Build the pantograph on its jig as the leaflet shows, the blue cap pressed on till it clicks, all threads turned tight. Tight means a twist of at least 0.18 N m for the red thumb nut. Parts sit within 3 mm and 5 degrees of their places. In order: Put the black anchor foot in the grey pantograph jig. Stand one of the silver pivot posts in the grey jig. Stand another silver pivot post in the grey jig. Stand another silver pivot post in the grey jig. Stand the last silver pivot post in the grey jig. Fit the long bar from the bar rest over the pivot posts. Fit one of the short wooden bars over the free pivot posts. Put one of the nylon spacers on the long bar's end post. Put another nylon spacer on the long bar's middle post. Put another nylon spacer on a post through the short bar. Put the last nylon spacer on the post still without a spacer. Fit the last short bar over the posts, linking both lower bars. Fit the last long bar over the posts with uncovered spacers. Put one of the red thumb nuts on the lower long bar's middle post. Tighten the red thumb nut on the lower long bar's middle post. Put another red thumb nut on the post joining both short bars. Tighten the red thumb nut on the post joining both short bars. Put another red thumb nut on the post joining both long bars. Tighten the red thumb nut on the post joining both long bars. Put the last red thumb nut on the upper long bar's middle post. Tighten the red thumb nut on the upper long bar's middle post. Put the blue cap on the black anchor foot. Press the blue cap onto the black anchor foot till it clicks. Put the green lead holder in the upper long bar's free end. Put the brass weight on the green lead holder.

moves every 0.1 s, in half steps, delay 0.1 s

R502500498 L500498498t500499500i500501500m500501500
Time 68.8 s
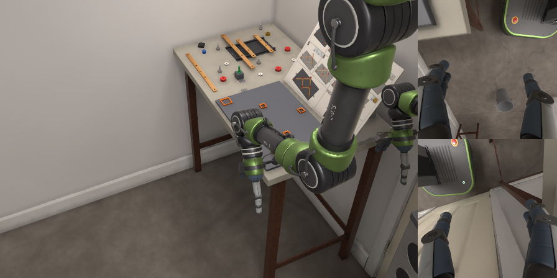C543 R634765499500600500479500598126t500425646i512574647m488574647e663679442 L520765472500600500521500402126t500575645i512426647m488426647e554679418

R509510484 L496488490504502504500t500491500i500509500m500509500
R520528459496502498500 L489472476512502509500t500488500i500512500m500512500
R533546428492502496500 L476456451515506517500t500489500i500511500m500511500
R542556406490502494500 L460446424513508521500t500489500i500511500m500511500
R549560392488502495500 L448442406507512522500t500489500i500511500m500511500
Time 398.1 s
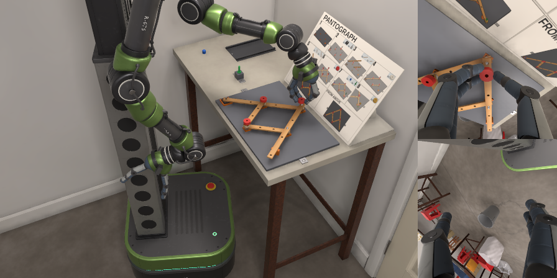C543 R430786497449584485585552500126t500425646i512574647m488574647e436672493 L568747562500600500581500441016t500518645i512486646m488484646e477678608

hold
L502504508
L507508514
L507512516
L507512512t500490497i500507498
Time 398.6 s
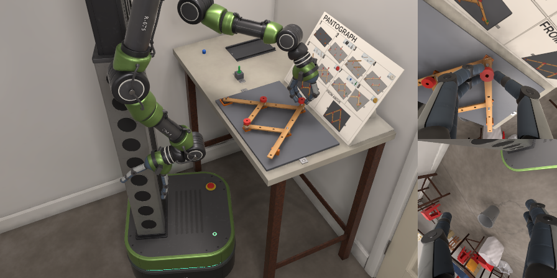C543 R430786497449584485585552500126t500425646i512574647m488574647e436672493 L569748564500600500581500442016t500518645i512486646m488484646e477678608

L502512506
L500512502
L498510502
L498506502
L498502500
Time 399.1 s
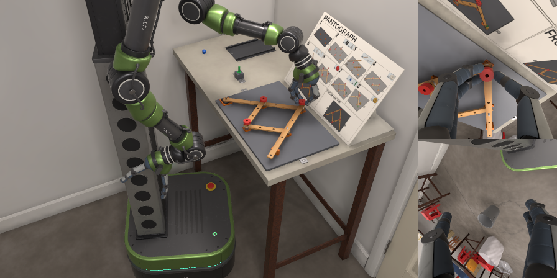C543 R430786497449584485585552500126t500425646i512574647m488574647e436672493 L570751565500600500581500441016t500518645i512486646m488484646e478678608

L498502498
L500500500
L502502502
L500504502
L498506500
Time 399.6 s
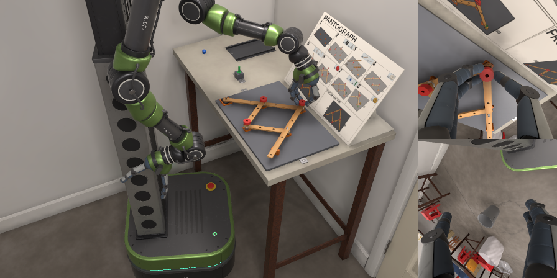C543 R430786497449584485585552500126t500425646i512574647m488574647e436672493 L570751565500600500581500441016t500518645i512486646m488484646e478678608

L498504500t500492498i500506498
Lt500493498m500506498
Lt500492498m500507498
Lt500491497i500507497m500508497
Lt500490497
L498504502500506500500
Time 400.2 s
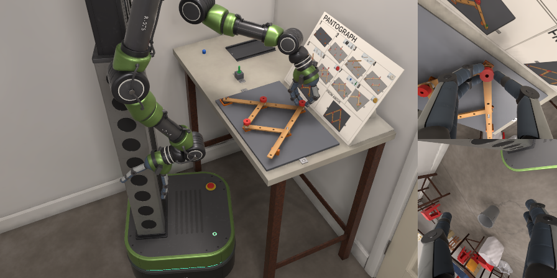C543 R430786497449585485585552500126t500425646i512574647m488574647e436672493 L570752564500600500581500441016t500518645i512486646m488484646e478678608

L498504502500536502500
L498502502500570502500
L498502500500602500500
L498504500498618500500
L498502500498628500500
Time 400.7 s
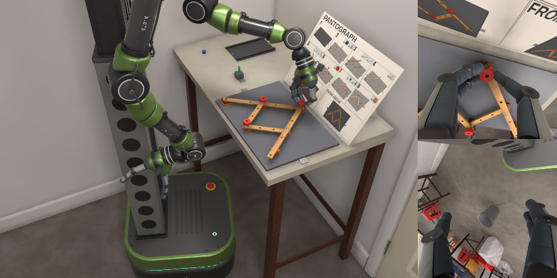C543 R430786497449585485585552500126t500425646i512574647m488574647e436672493 L570752564500600501540501408016t500518645i512486646m488484646e483677608

L498502500498630500500
L498502500498630500500
L498502500500630502500
L498502500500630502500
L498502500500632502500
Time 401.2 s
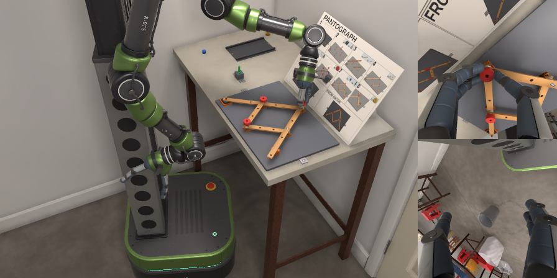C543 R430786497449585485585552500126t500425646i512574647m488574647e436672493 L570752564501600500454501411016t500518645i512486646m488484646e496673604

L496502500500632502500
L496502500500632502500
L496502500500630502500
L496502502502630502500
L496502502502630500500
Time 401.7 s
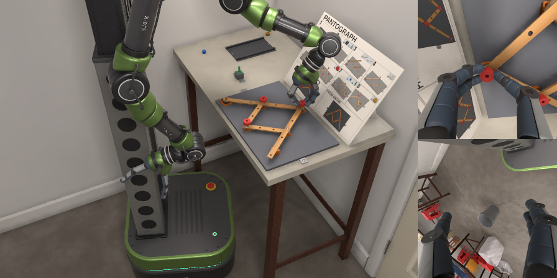C543 R430786497449584485585552500126t500425646i512574647m488574647e436672493 L570752564501600499400501501016t500518645i512486646m488484646e513662594

L496502502502630500500
L496502502502630500500
L498502502502632500500
L498502502502632500500
L498502502502632500500
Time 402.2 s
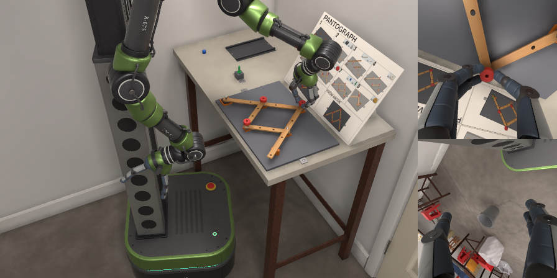C543 R430786497449584485585552500126t500425646i512574647m488574647e436672493 L570752564500600499447501585016t500518645i512486646m488484646e509663589

L498502502502630500500
L498502502502630500500
L498502502500630498500
L498502502500632498500
L498502502500632498500
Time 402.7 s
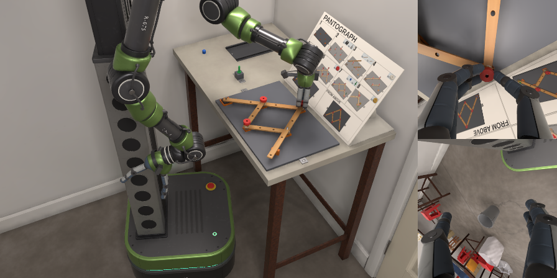C543 R430786497449584485585552500126t500425646i512574647m488574647e436672493 L570752564499600499542501591016t500518645i512486646m488484646e493672594

L498502502500632498500
L498502502500630498500
L498502502500630498500
L498502502500624496500
L500502502498616496500
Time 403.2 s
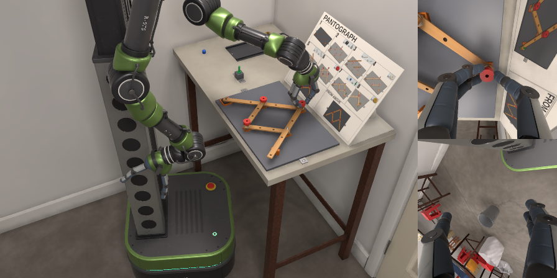C543 R430786497449584485585552500126t500425646i512574647m488574647e436672493 L570752565498600500597501524016t500518645i512486646m488484646e482677603

L500502502498600496500
L500500502498566498500
L500500500500532498500
hold
hold
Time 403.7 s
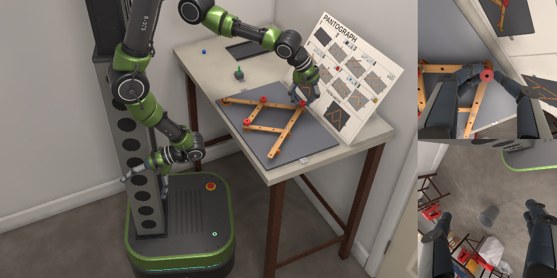C543 R430786497449584485585552500126t500425646i512574647m488574647e436672493 L570752565500600500595500469016t500518645i512486646m488484646e477678607

Lt500490496i500506498
Lt500495498i500503499m500504499
L498500502500498500500t500501500i500499500m500499500
L500498500500484500500t500502500i500499500m500499500
L502496498500464500500t500503500i500497500m500497500
L502496498500436500500t500504500i500496500m500496500
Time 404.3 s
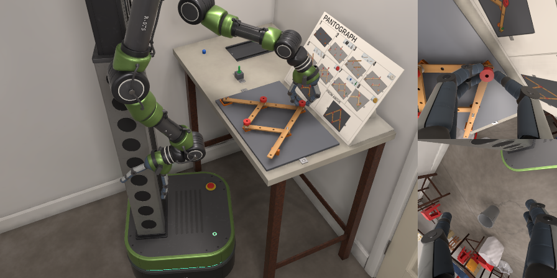C543 R430786497449584485585552500126t500425646i512574647m488574647e436672493 L570752565500600500597500474019t500520645i512485646m488482646e478678607

L500496500500410500500t500504500i500496500m500496500
L500496502500392500500m500498500
L500498502500380500500t500501500i500497500m500499500
L502498502500374498500i500497500m500499500
L500498502500372498500
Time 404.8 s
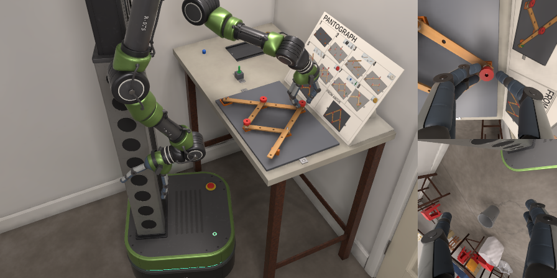C543 R430786497449584485585552500126t500425646i512574647m488574647e436672493 L570751565499600500593501537027t500524645i512480646m488479646e482677602

L498498502502372500500i500498500
L498498502500372500500m500499500
L496498500500372502500
L496498500500372502500
L496498500500372502500
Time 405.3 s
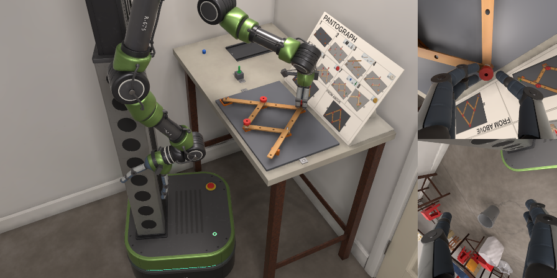C543 R430786497449584485585552500126t500425646i512574647m488574647e436672493 L570752565501600499510501600029t500524645i512478646m488477646e500669591

L496498502500372502500
L496498502500372502500
L498498502500372502500
L498498502500374502500
L498498500500374502500
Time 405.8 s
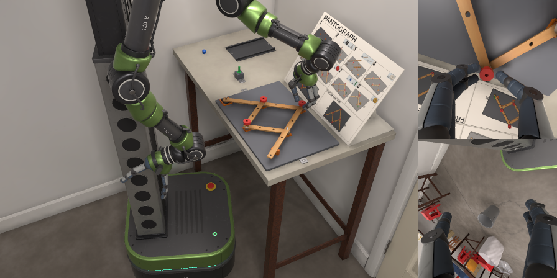C543 R430786497449584485585552500126t500425646i512574647m488574647e436672493 L569752564500600500422501563029t500524645i512478646m488477646e513661590

L496498500500372500500
L496498500500372500500
L496498500500372500500
L498498500498372500500
L498498500498372500500
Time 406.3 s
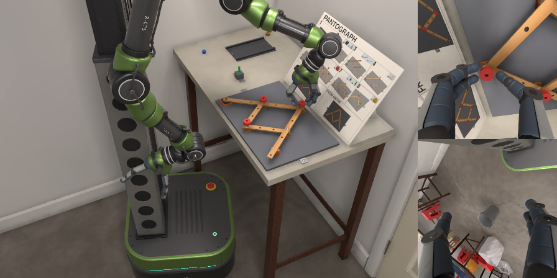C543 R430786497449584485585552500126t500425646i512574647m488574647e435672493 L569751564501600501405501470029t500524645i512478646m488477646e509666598

L500500500498372500500
L500498500498372500500
L498500500498372500500
L498498500498374500500
L498498500500374500500
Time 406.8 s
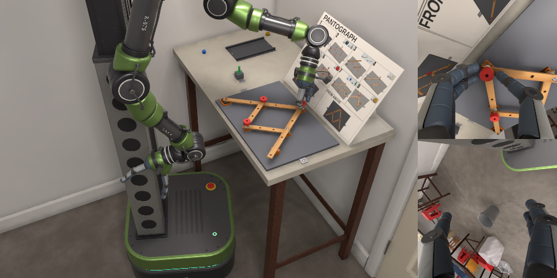C543 R430786497449584485585552500126t500425646i512574647m488574647e436672493 L570751564500600501464500407029t500524645i512478646m488477646e497673604

L500498500500374498500
L498500500500372498500t500499500i500501500m500501500
L500500502500378498500t500495500i500504500m500504500
L500498500500388498500
L502498500498406498500t500495500i500504500m500504500
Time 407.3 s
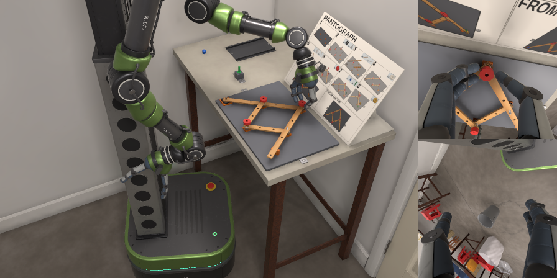C543 R430786497449584485585552500126t500425646i512574647m488574647e436672493 L570752564499600501564501423025t500522645i512479646m488479646e480678608

L500498498498438498500t500495500i500504500m500504500
Lt500495500i500504500m500504500
L498502500t500501500i500499500m500504500
L498504500502508500500t500497498i500502499m500502499
L496504500502542500500t500493497i500505498m500505498
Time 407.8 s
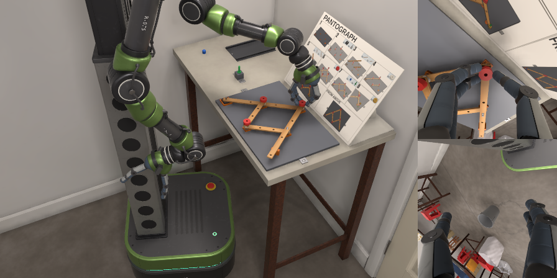C543 R430786497449584485585552500126t500425646i512574647m488574647e436672493 L570751564500600500587500450019t500518646i512482646m488482647e478678608

L498502500500576500500t500491497i500506498m500505498
L498500500498604500500t500493498m500504499
L498500500498620500500
L498500500498628500500t500493497i500506498m500505498
L498500500498632498500t500492497i500507498m500506498
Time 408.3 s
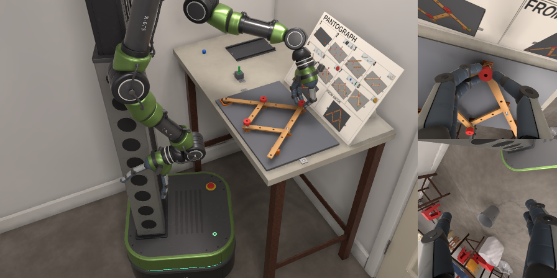C543 R430786497449584485585552500126t500425646i512574647m488574647e436672493 L570752564499600501546501411016t500516645i512483646m488483646e483677608

L498500500498632500500t500491497m500507498
L498500500498632500500
L498500502500632500500i500507498
L498500502500632500500
L498500502500632500500
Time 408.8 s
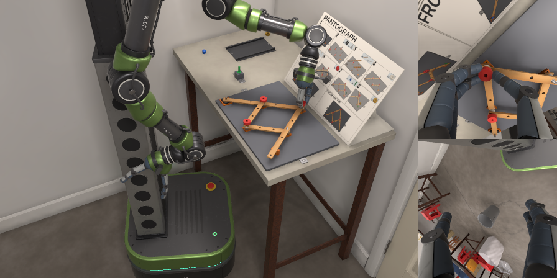C543 R430786497449584485585552500126t500425646i512574647m488574647e436672493 L569752564501600500441500419015t500516644i512483646m488483646e502670602

L498500502502630500500
L498498504502630500500
L498498504502632500500
L500498504502632500500
L500500504502632500500
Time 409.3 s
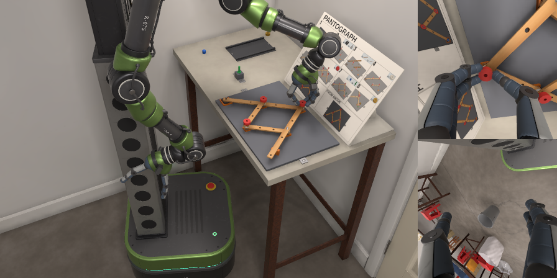C543 R430786497449584485585552500126t500425646i512574647m488574647e436672493 L569752564500600499400500507015t500516644i512483646m488483646e513662593

L500500502502632498500
L500500502502634498500
L502500502502634498500
L502498504502634498500
L502500502502632496500
